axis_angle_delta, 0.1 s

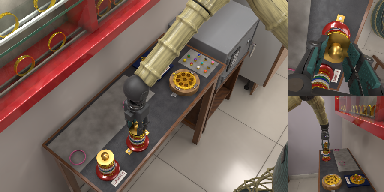R 719 9 139, 0 -1 -100, -94 35 -1, 40. Base. Camera 479 608 1193, 20 -56 -80, -94 -34 0

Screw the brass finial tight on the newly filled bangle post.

position: 0.0 0.0 0.0; rotation: 0.00 0.00 1.00 26.1
base: 0.0 0.0 0.0
